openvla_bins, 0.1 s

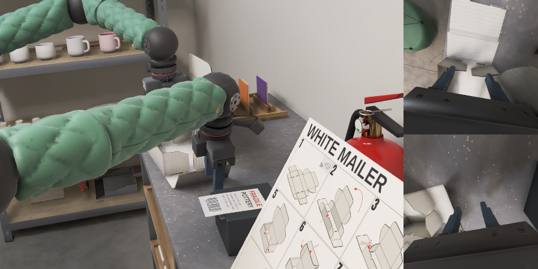R 26 93 1117, -1 80 59, 31 57 -76, 44. L -87 -38 1405, 8 93 36, 96 -17 23, 70. Base. Camera 1331, -7 -93 -36

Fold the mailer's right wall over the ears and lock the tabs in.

130 128 134 135 133 124 103 128 128 128 128 128 128 163 128 128 128
